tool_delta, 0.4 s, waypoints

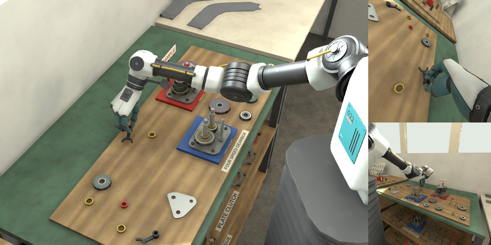R -175 1017 1009, 0 100 0, -60 -1 -80, 11, tips 15 34 124, 24 60 126, 6 60 125, -10 43 56, -22 42 51. Camera 1074, 0 70 71, 100 -1 0

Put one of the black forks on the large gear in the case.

R500501458500500500489t501512497i498493498m500494497r500500500l501499501
